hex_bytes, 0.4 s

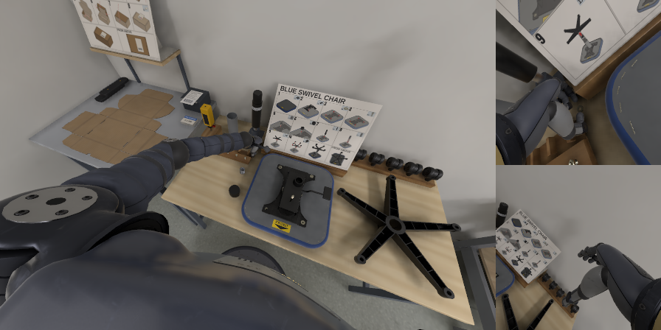R 525 194 222, 1 94 35, 2 -35 94, 94, tips 15 -8 124, 21 101 125, 4 101 125, -13 102 122, -27 99 105. L 46 728 564, 0 100 0, -46 0 -89, 13, tips 17 -27 106, 18 -67 107, 6 -43 74, -10 -40 66, -21 -39 59. Base. Head 21 57. Camera 727, 0 84 55, 100 0 0

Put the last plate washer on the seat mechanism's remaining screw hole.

800800800800800800054800800800800800800800800800800800800800800800803808844800800800DC2800800800800800800800800800800800800800800800800800800800800
